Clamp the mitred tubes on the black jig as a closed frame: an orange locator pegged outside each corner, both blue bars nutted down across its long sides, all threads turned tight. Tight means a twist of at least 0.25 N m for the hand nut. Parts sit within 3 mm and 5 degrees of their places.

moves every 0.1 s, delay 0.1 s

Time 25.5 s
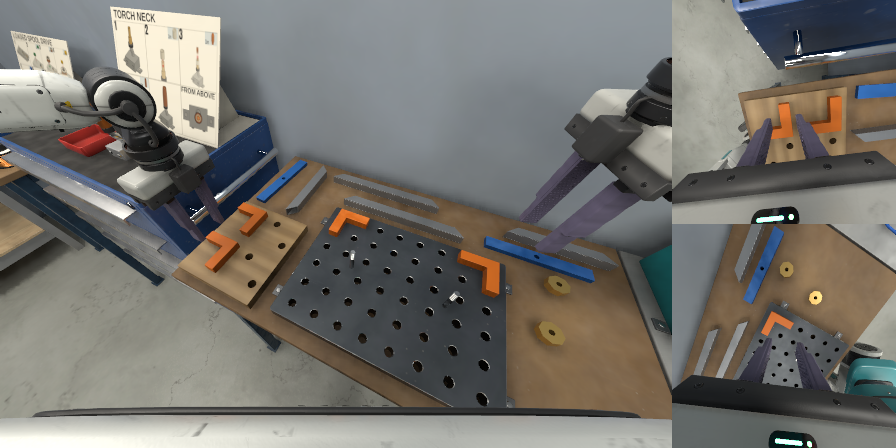C550 R571567304500600500489500401045e626513254 L427597331500600500544500590044e378513276 E500550

hold
hold
L500507501
L501514501500501500500
L501519501
L501519501
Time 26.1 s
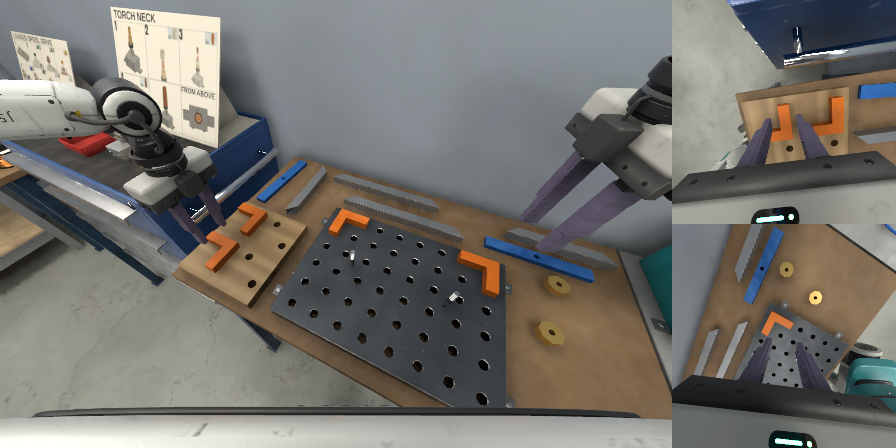C550 R571567304500600500490500401045e626513254 L427603331500600500545500589044e378515277 E500550

L501517501
L500514500
L500511500
L500507500
L500503500
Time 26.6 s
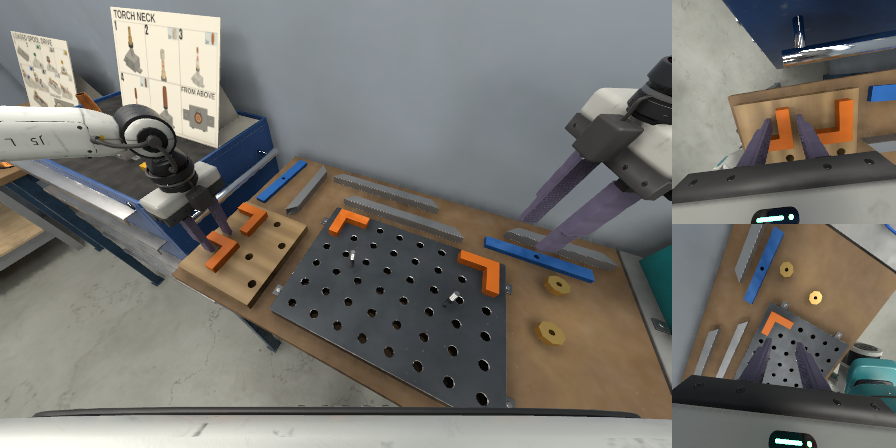C550 R571567304500600500490500401045e626513254 L427609331500600500545500589044e379518279 E500550

hold
L500500500500500500460
L500500500500500500460
L500501500500500500460
L500501500500500500460
hold
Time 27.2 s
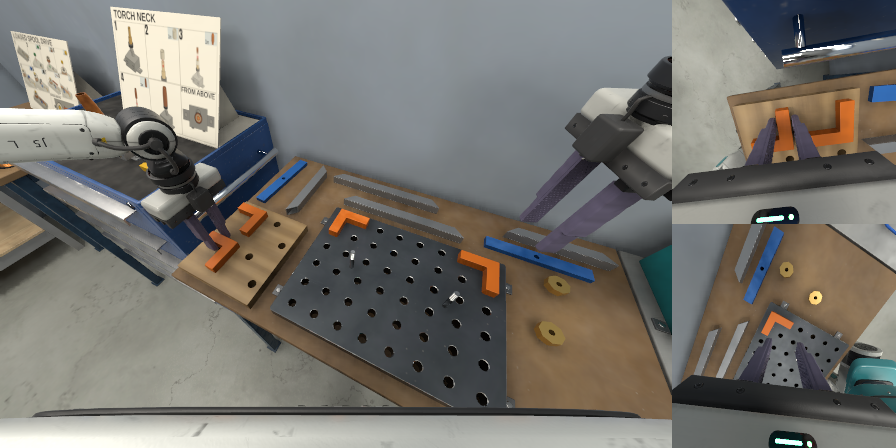C550 R571567304500600500490500401045e626513254 L427609331500600500545500589023e379518279 E500550

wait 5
L500492500
L500484500
L502474500500503500500
L504468497500508500500
R500500500 L511470492500518500500
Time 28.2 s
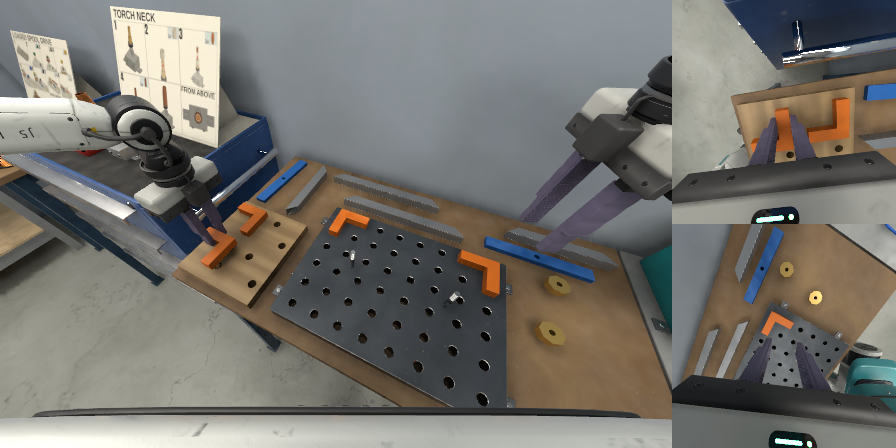C550 R572567304500600500490500401045e626513254 L427602331500600500548500588023e378515277 E500550

L519477486500529500500e503490499
L527487482500539500500e506492503
L531494478499544499500e507496506
L531498478499546499500e508499508
L528499479499546500500e509499509
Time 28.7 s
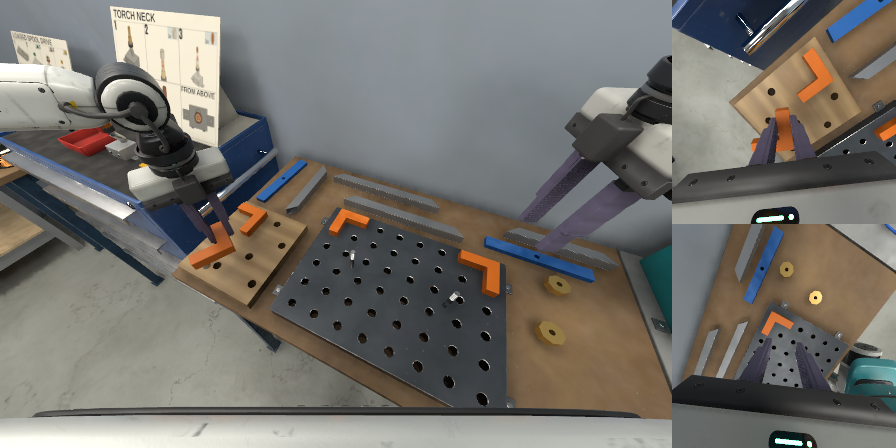C550 R571567304500600500490500401045e626513254 L440594322500600501592500540023e381511278 E500550

L527499480499547500500e510499510
L526498481499547500500e509498509
L526498481499546499500e511498510
L526498481499546500500e514499512
L526499481499547500500e516499513
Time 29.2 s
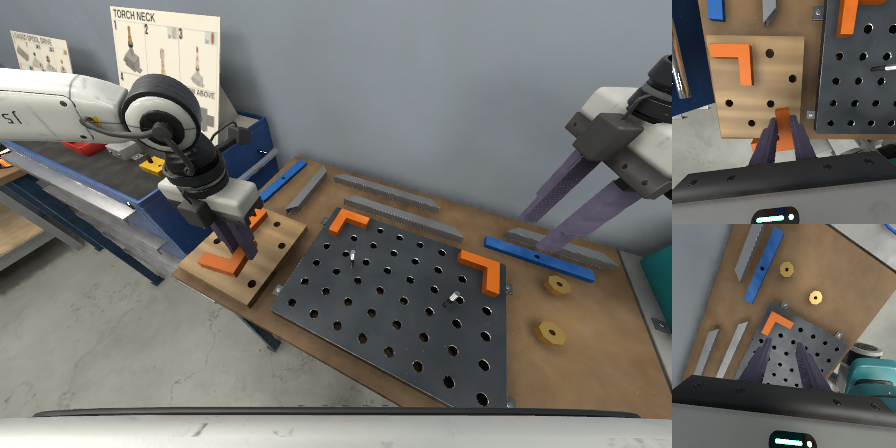C550 R571567304500600500490500401045e626513254 L454594311500600500589500454023e387511284 E500550

L526499481499547500500e516499513
L527498480500546500500e518498513
L528498479500546500500e521499514
L529498478500547500500e524500515
L531499478499546500500e526499516
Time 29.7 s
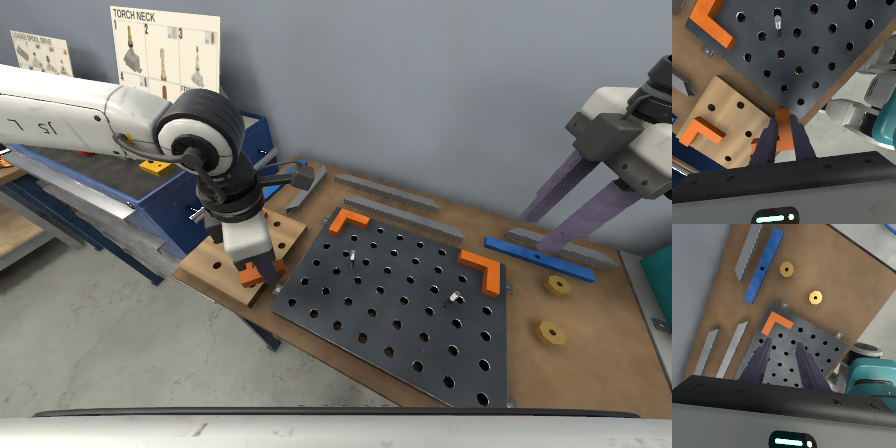C550 R571566304500600500490500401045e626513254 L469594300500600500520500402023e398510292 E500550

L532500477500543500500
L530502478500537500500
L519507486500524500500
L507512494500510500500
L501509499500503500500
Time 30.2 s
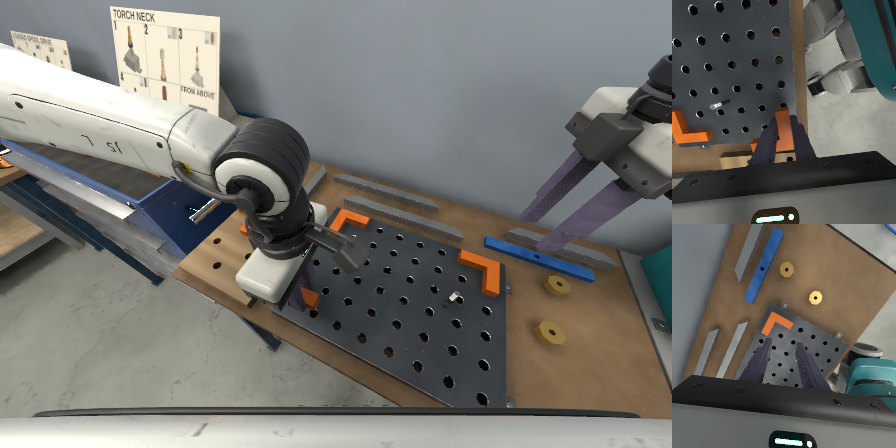C550 R571567304500600500490500401045e626513254 L483596290500600500457500410023e410513299 E500550

hold
hold
hold
L499501500
L500505500501499501500
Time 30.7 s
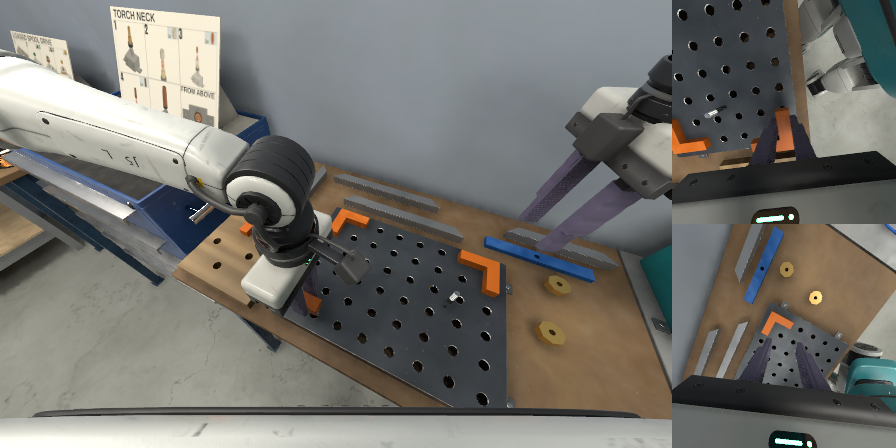C550 R571567304500600500490500401045e626513254 L483598290500600499456500410023e410513299 E500550

L500507500
L501506501
L500505500501500500500
L500504500
L500504500
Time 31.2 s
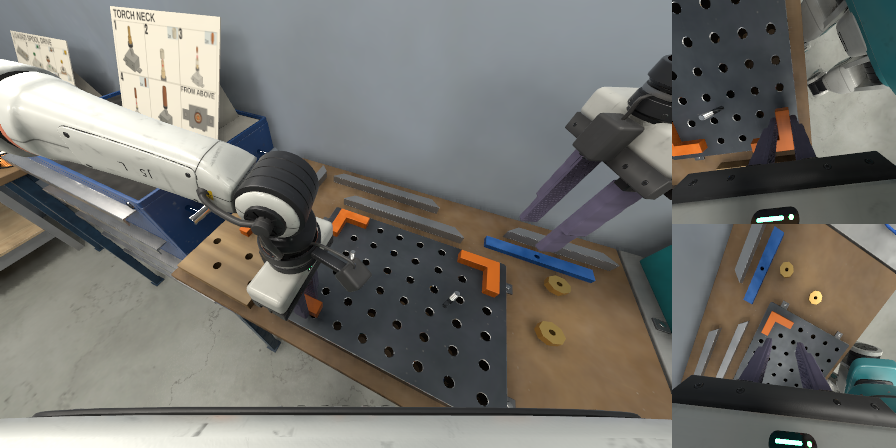C550 R571567304500600500490500401045e626513254 L483602290500600500457500410023e411515300 E500550

L500505500
L500507500
L500508500
L499508500
L499506500
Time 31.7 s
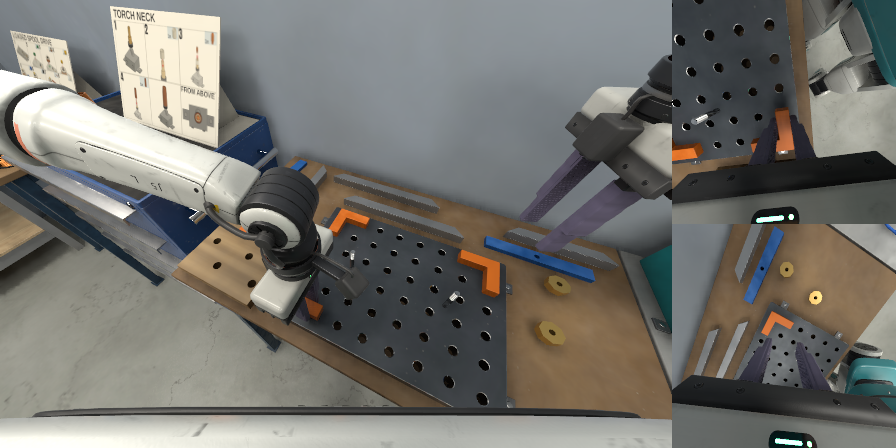C550 R571567304500600500490500401045e626513254 L483607290500600500456500410023e412518301 E500550

L499503500
L500501500
hold
hold
hold
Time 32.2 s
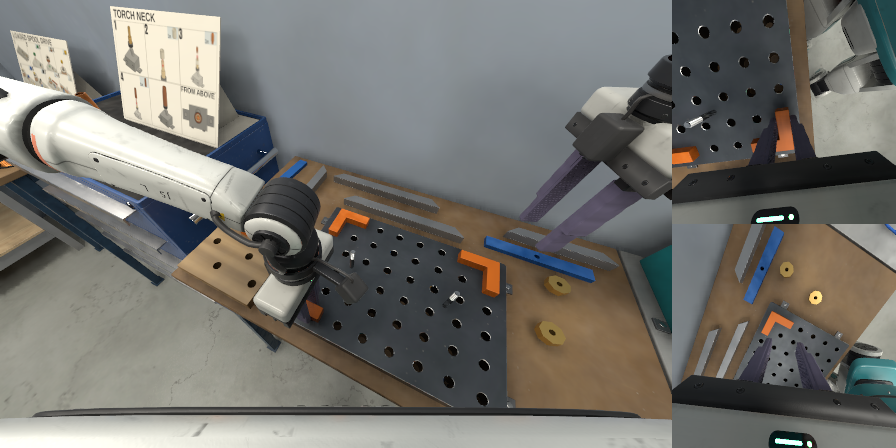C550 R571567304500600500490500401045e626513254 L483609290500600500456500410023e412519301 E500550

L499500500500500500512
hold
hold
hold
hold
hold
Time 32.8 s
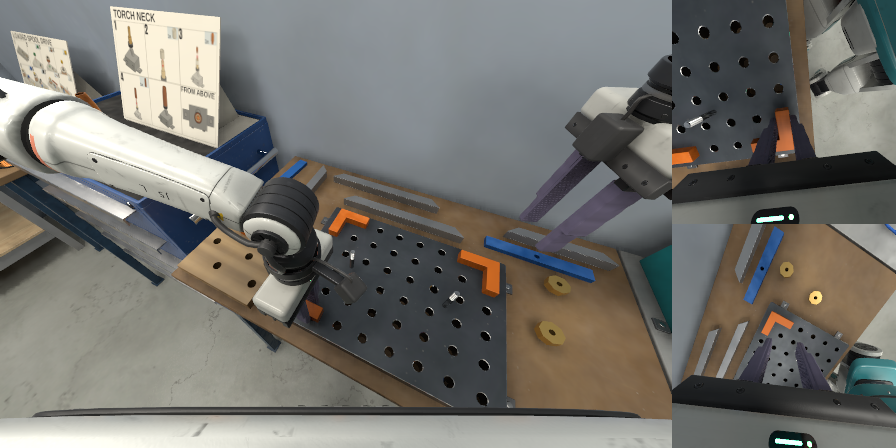C550 R571567304500600500490500401045e626513254 L483609290500600500456500410023e412519301 E500550

hold
hold
L500496500
L500488500
L492480503500494500508e489484492
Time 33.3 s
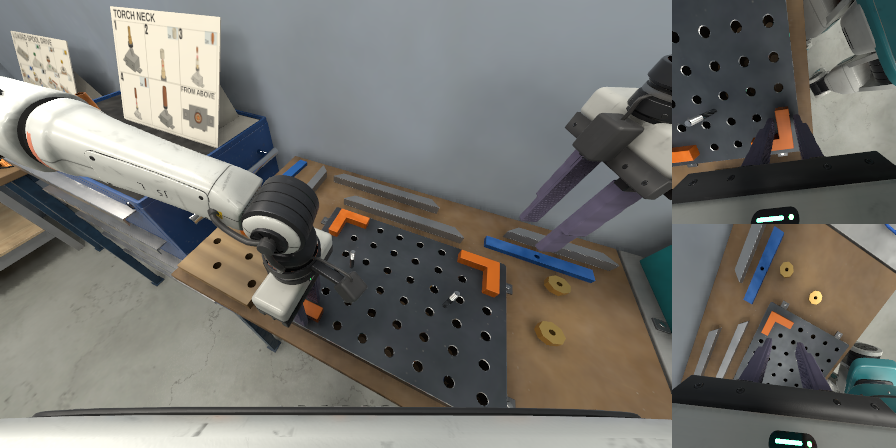C550 R571567304500600500490500401045e626513254 L483606290500600500456500410035e412518301 E500550

L478475507500483500500e474483485
L463477512500471500500e460489478
L452484516500461500500e451495471
L448490517499456500500e450499466
L449492517499454501500e456501466
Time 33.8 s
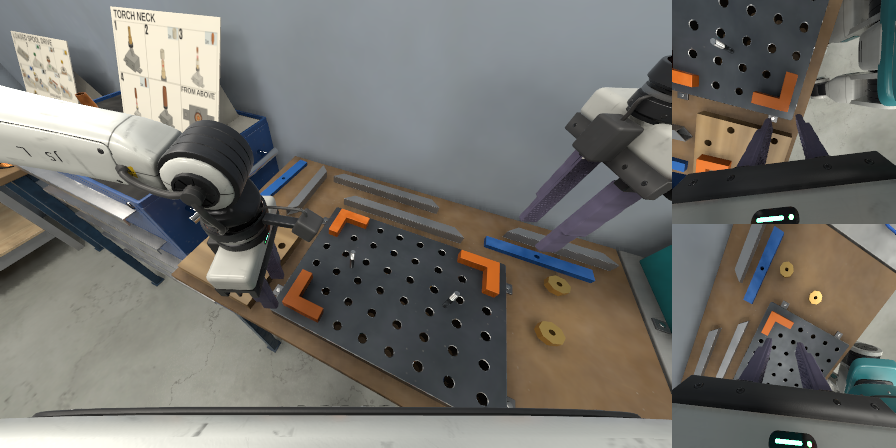C550 R571567304500600500490500401045e626513254 L463596297501600500513500401043e390512287 E500550

L451492516500454501500e462503466
L452492517500454501500e468505467
L451492517500453501500e470508466
L449492517500453501500e474508466
L449491517500457501500e479508469
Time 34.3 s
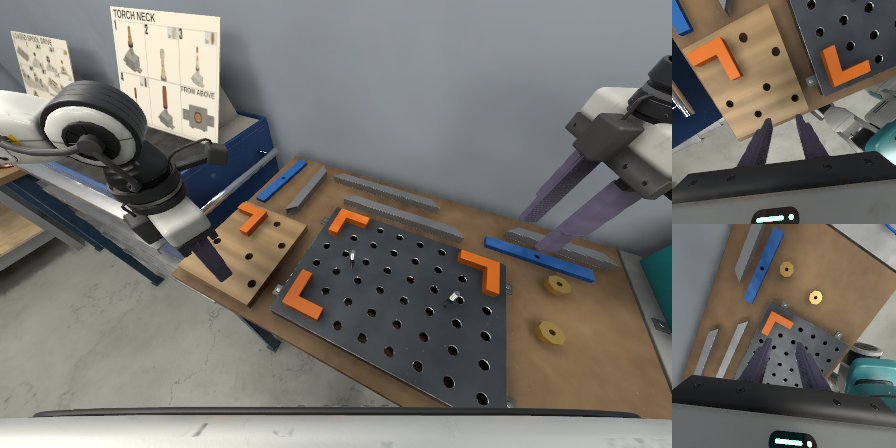C550 R571567304500600500490500401045e626513254 L436592306501600500585499447043e371516268 E500550

L452492516500463501500e484508474
L461494514500473501500
L473496510500484501500
L485497505500492501500
hold
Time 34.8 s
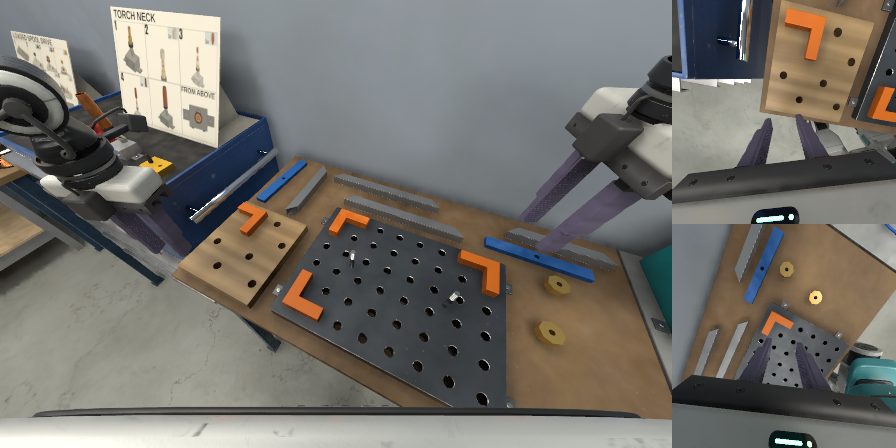C550 R571567304500600500490500401045e626513254 L418589312501600500599499490043e365520258 E500550

L499500501
hold
L500500500500500501500
L500500500
hold
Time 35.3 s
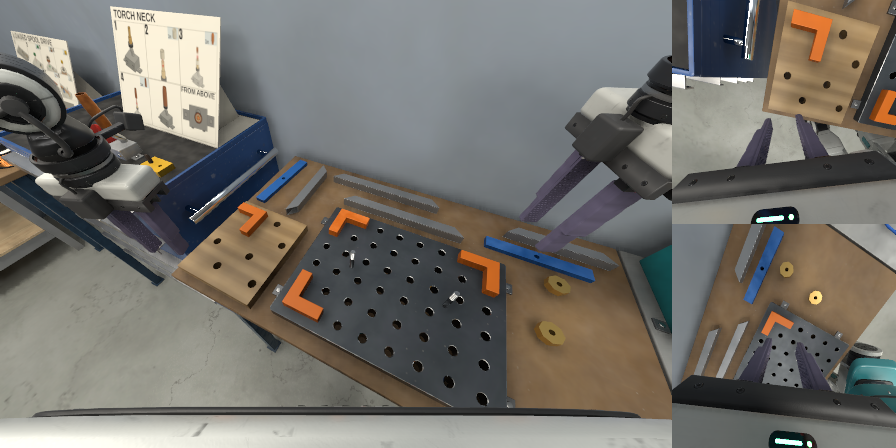C550 R571567304500600500490500401045e626513254 L417589313500600500599500490043e365520259 E500550

B500500496
B500500484
B500500467
R501500499 B500500451
L502500501 B500500440
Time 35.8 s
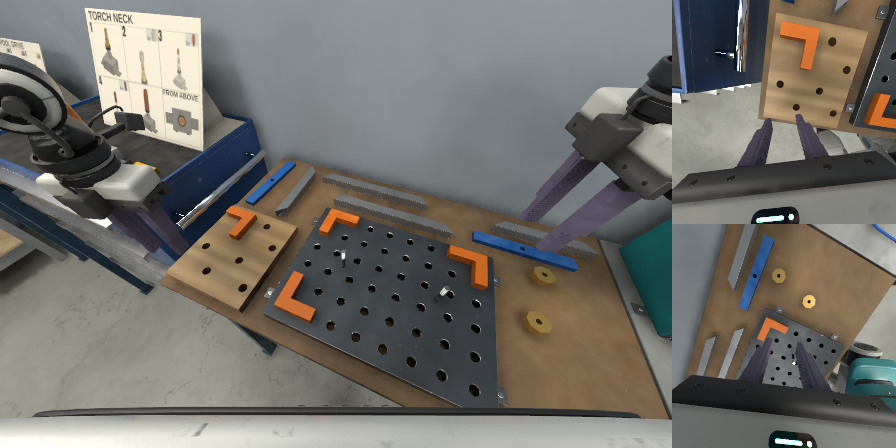C550 R571567304500600500490500401045e626513254 L417589313500600500599500490043e366520259 E500550

R501500499 B500500435
B500500434
B500500438
B500500447
B500500460
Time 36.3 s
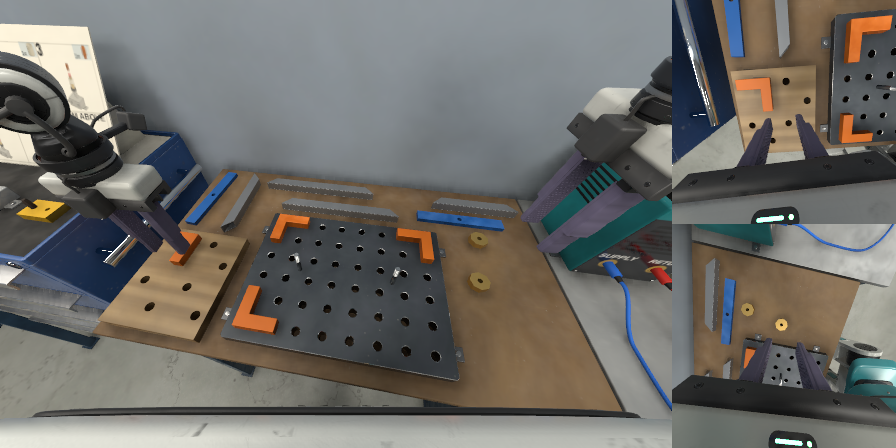C550 R572567303500600500490500401045e626513253 L418589313500600500599500490043e366519259 E500550

R499500501 L499500499 B500500476
hold
hold
R499500500 L499500500
hold
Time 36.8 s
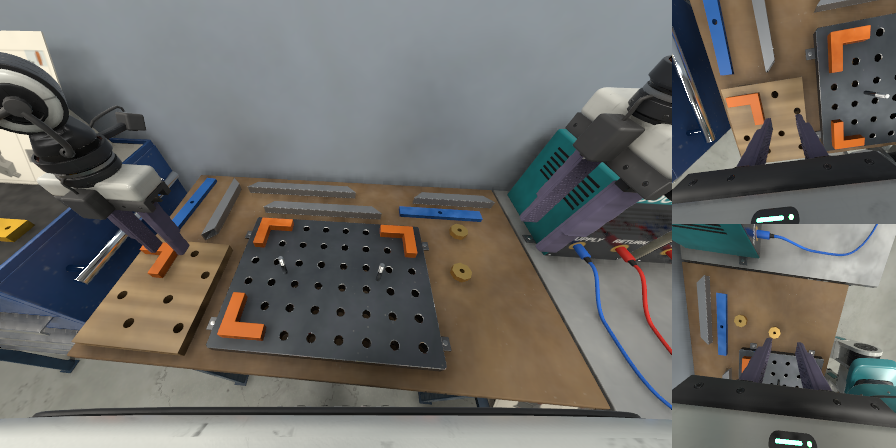C550 R571567304500600500490500401045e626513254 L418589313500600500599500490043e366520259 E500550

hold
R501503507 L491501501
R502506515 L480502502
R504511528 L466507503
R505516540 L459512504500499500500
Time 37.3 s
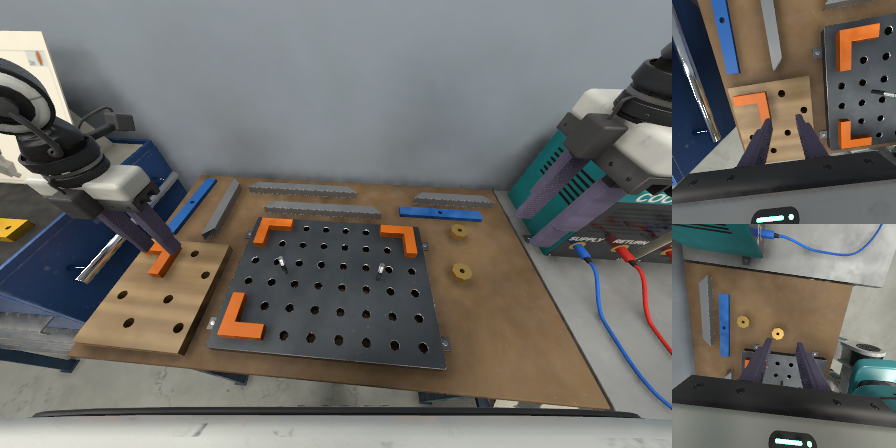C550 R572569310500600500490500401045e624513257 L409590314500600500599500490043e363523254 E500550

R507520548 L470517503
R508522552e483496528 L488518502
R508522554 L498511501
R508521554
R508522554
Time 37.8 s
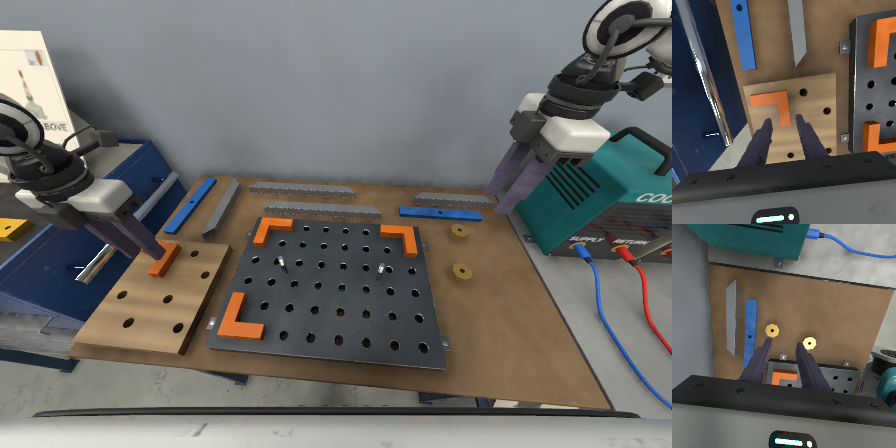C550 R576581338500600499490499401045e615512274 L401596314500600500600500491043e362526251 E500550

R508522554 L500500500
R507522554
R507522553
R506526545
R505528535
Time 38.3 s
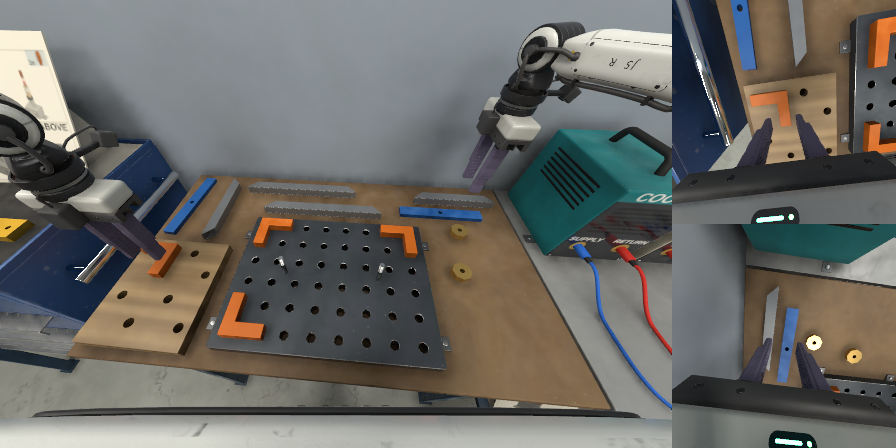C550 R580594365500600499490499401045e597521293 L401596314500600500600500491043e362526251 E500550

R503524520502499499500
R501518508
R501509502
R500503501
hold
